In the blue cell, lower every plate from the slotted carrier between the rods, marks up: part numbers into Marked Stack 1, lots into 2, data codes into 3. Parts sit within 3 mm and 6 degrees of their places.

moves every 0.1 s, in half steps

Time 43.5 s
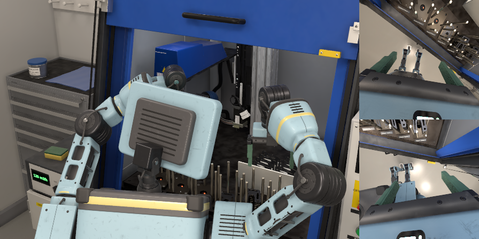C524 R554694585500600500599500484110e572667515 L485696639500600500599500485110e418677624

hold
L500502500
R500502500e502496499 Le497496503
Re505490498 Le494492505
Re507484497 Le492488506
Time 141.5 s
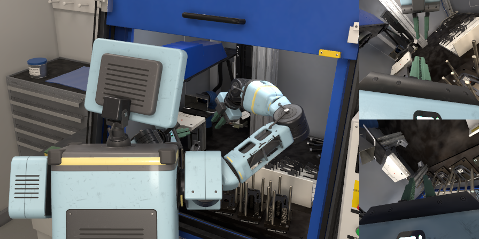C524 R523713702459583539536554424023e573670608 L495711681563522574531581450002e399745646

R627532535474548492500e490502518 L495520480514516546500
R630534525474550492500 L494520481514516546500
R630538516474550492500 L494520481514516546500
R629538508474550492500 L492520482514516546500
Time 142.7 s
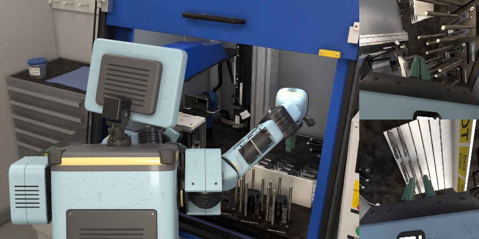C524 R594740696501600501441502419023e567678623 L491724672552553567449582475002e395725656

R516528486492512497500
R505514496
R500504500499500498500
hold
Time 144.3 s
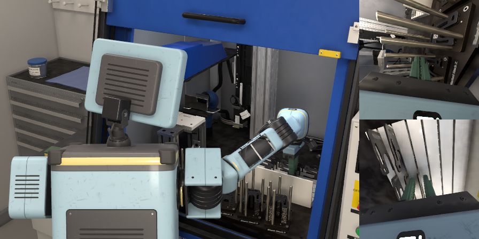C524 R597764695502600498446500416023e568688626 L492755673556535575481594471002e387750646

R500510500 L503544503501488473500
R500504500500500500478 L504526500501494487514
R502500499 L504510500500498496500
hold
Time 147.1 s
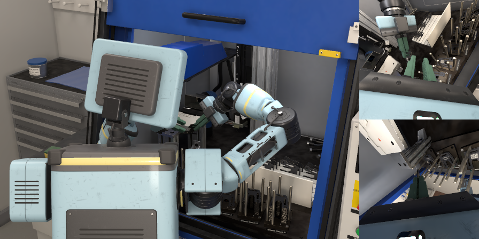C524 R498713696429569514552565444002e570677618 L491703677575557534490560421019e404733651

R462496480506484508500
hold
hold
hold
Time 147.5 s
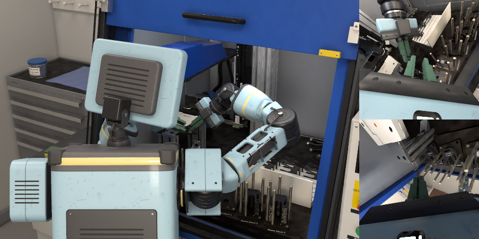C524 R495713695427567512553567447002e570678619 L491704677575557534490560421019e404733651

L504502505503494492500
L509502511507486481500
R500500500 L513506518514476467500
L515508524521468458500
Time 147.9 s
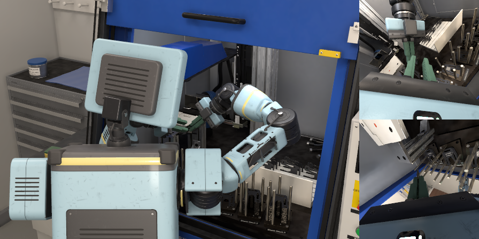C524 R495713695427567512552567447002e570678619 L494705680578541548511566426019e403740648

L515510524524466452500
L512508521526468451500
L507508516523472459500
L505504511517480468481
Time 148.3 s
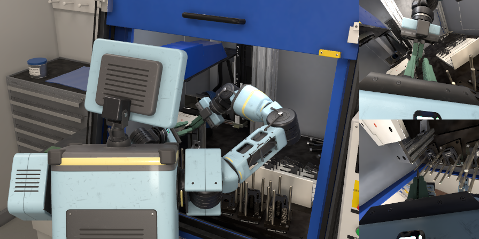C524 R495713695427567512552567447002e570678619 L496706684572506569548567444019e403757636

L504502505510490482500
L501502502504496494500
hold
R498500501500500500520
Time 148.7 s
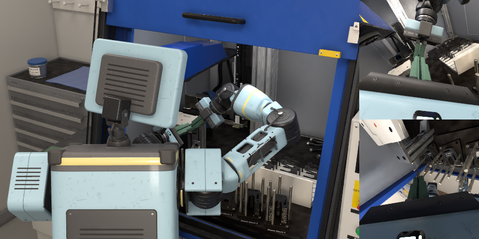C524 R495713695427567512553567447004e570678619 L496706684570500571553566447002e405761632

hold
R500500500
hold
R502498499
R513490499
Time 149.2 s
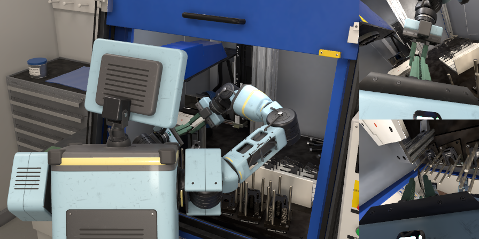C524 R495713695427567512553567447022e570677619 L496706684570501571553566447002e405761632

R526482499498504501500 L500500500
R551480510493512499500e510500484 L503502497502502504500
R574486524487524495500e508498488 L508506490503504512500
R592502540480536494500e504500494 L515510480508508523500
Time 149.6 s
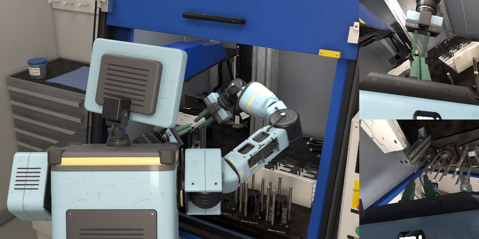C524 R505709697429569516548563439022e572677616 L497707683571503570549569447002e404760633

R602518551473546493500 L521516469511512534500
R606526551470552492500 L527520462513514543500
R607530544470554492500 L528520459513516544500
R610536534470554492500 L527524457514516546500
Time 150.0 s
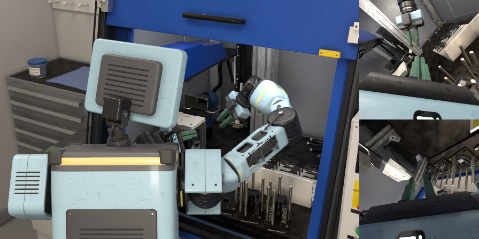C524 R528714707440577524524545414022e571676617 L502711676575518564522584451002e403752640

R611538527470554492500 L527524457514516546500
R609540519471554489500 L525522458514516546500
R609544508469554490500 L526522460514516546500
R605544499470554492500 L525522458514516546500
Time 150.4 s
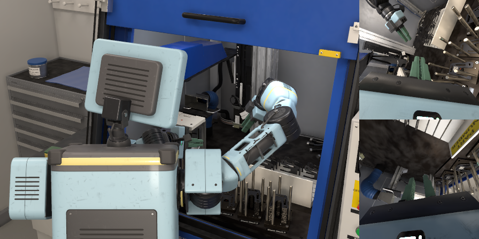C524 R551723712456586526489523403022e569676620 L508716667573537558486591460002e406742646

R603548491470554492500 L523522459514516546500
R599552482471554489500 L520522462513516543500
R591556474472552491500 L517524470510512537500
R575558473474544492500 L511522480506508524500
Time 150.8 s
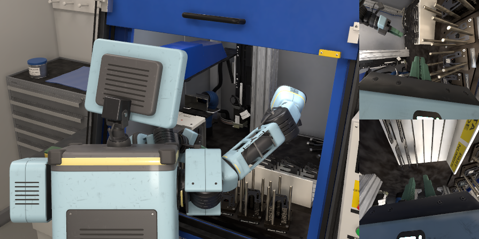C524 R573734708471593520452504412022e568679622 L512721659565553555454584472002e413731648

R557554476480536494500 L506516489503504512500
R533542485487522495500 L501508497
R515526493 L500502500
R504512498
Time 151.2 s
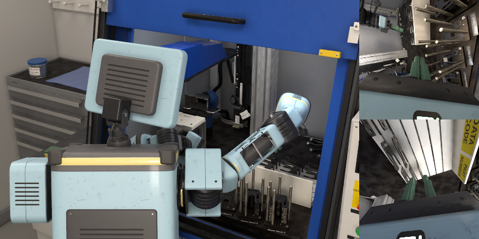C524 R581744704477596515437497422022e568682624 L513723658563556554449582474002e414730648

R500504500500500500500
hold
hold
R496508502502496499500 L500506500502502499500
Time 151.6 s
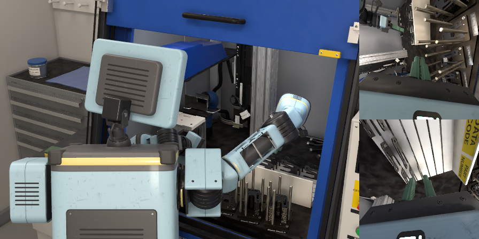C524 R581744705477596515437497422022e568682624 L513724658563556554449582474002e414730648

R495518502502490499500 L499516498
R491532504503486497500 L497538499
R486544508503486497500 L500558500
R484552509502490499500 L501574502500498496500
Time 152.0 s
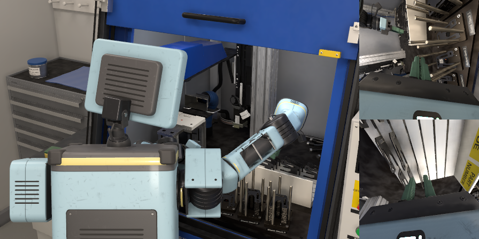C524 R579752706477596515445500417022e568685625 L513733658564555554450583475002e411735647

R487550510502494499500e500528509 L502582504501496488500e485530491
R489548509 L504584505503490472500e465578470
R490544507 L503582507503484457500e463604447
R491534504 L502576505502482455500
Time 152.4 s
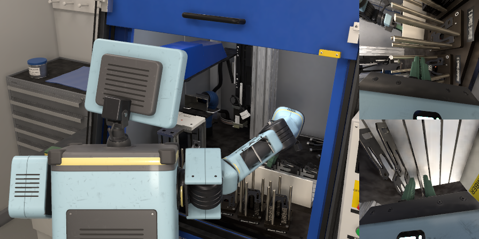C524 R576762707477596515446500416022e568690627 L513751659569539561472592472002e404751641

R495520502 L504562505502482460500
R498512501 L504546505499488474500
R501506502500500500478 L504528500501494487514
L504512500499498494500
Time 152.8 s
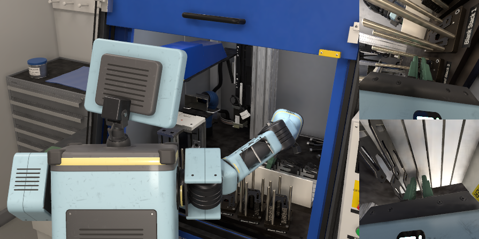C524 R576764708477596515446500416009e567691628 L514760659570527567491595471014e401763632

R500500500
L499498503
R500496500 L498498501
R500486500 L502498495
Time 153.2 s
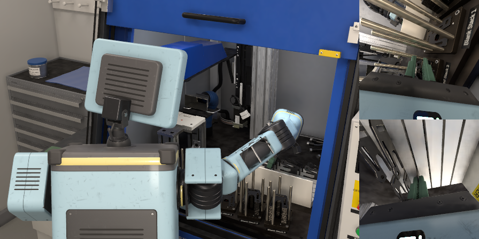C524 R576764708477596515446500416002e567691628 L514760659570527567491595471016e401763631

R500470500 L508498488
R499438498 L512498477
R499406498501500502500 L513496470
R492388501502496504500 L507476471
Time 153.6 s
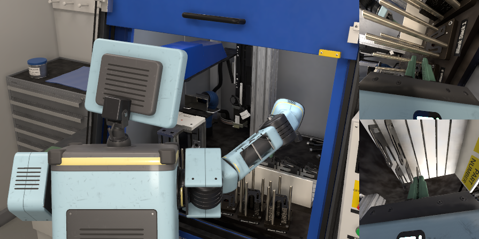C524 R576748708477596515446501416002e567685626 L516759654570527566491595471016e404764630

R479388507504490505500 L501452478500500500503
R450404516510476508500 L499420487e524472520
R422424522517462514500 L498396495
R401442525524454520500 L495384502498500501500
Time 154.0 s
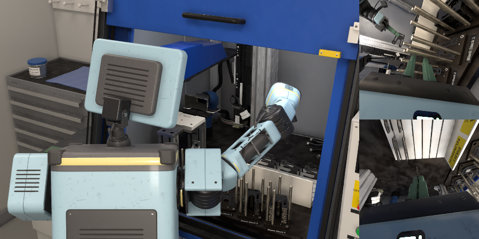C524 R563729711466592519465506406002e565678626 L516740652570527566491595471019e409759633

R391452521526450523500 L491386509494500501500
R387462512526448523500 L479404522484502498500
R385468503527446521500 L464424538472504497500e500462529
R387470494527446521500 L452438550464504499500e477452546
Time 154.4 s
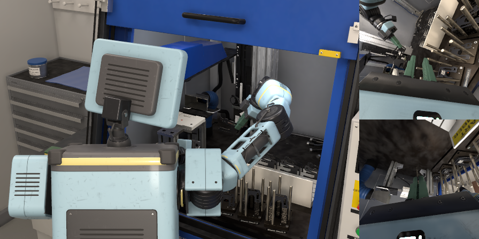C524 R539721713444581518501523403002e564677626 L510721658571536560491590456019e413750638

R389474487526446523500e505516502 L444446556462504498500e472452545
R393478478526448523500e506522504 L443450559459504497500e466452542
R396482468526448523500 L447450557457506497500e465450540
R399482460528446523500 L449448553462506498500e474452534
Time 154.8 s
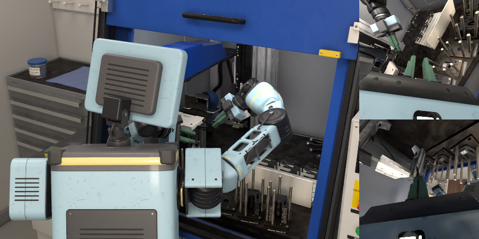C524 R515716708427568507532544416002e565680626 L498709670574551544491572432019e406739648

R404490453525446522500 L452456546464504499500
R413490447525450522500 L465468533475502498500
R423490447522454521500 L480482520486502498500
R446494458516466515500 L493494508
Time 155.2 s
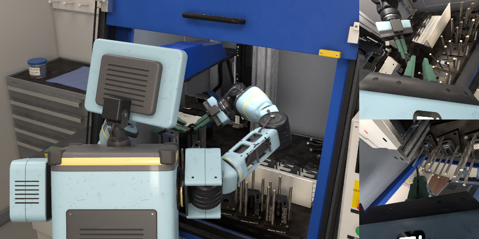C524 R498714697418556490550563441002e566684627 L492704677575556534490560421019e403733651

R468498473510478508500 L499498503498500501500
R485500487504490505500
R497500497501496502500
hold
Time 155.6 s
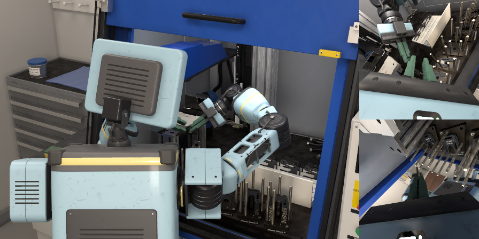C524 R495714694417554486553567447002e565685628 L492704677575557534490560421019e403733651

hold
hold
R502500499500502500500 L501500497 B500499502
R505500496500504500500 L503500497500502500500 B500497505
R508500494500504500500 L506500495500504500500 B499495509
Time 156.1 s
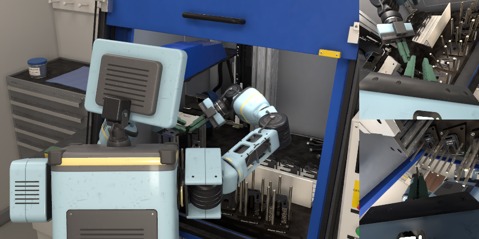C524 R494714694417554487552567447002e566685628 L492704677575557534490560421019e403733651

R514500492500504500500 L510500493500506500500 B499493513
R516500491500506500500 L511500491500506500500 B499492516
R515500489500508500500 L509500491500506500500 B499491518
R515500489500508500500 L511500491500508500500 B499490520
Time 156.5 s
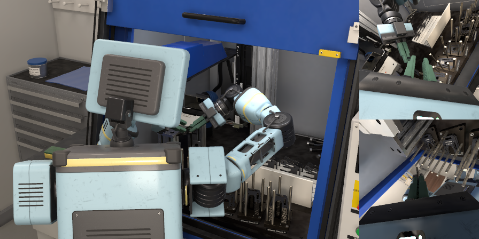C524 R495714694417555487552567447002e570685629 L492704677575557534490560421019e404733648

R517498488500508500500 L512500488500510500500 B499489521
R518500487498508501500 L512500488500510500500 B499488521
R518500487498508501500 L513500490500508500500 B499488521
R517500488500508500500 L513500490500508500500 B499489521
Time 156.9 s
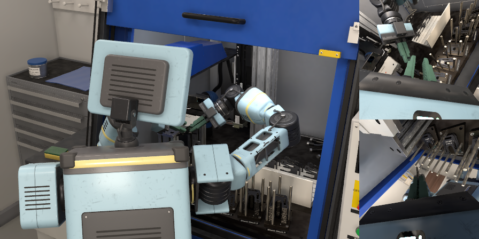C524 R495714694417554486553566447002e575686632 L492704677575557533490560421019e404732645

R515500489500508500500 L510500489500508500500 B499491519
R511500491500506500500 L507500490500506500500 B499492517
R509498491500506500500 L506500493500504500500 B499493514
R508498494 L505500496500504500500 B499494510
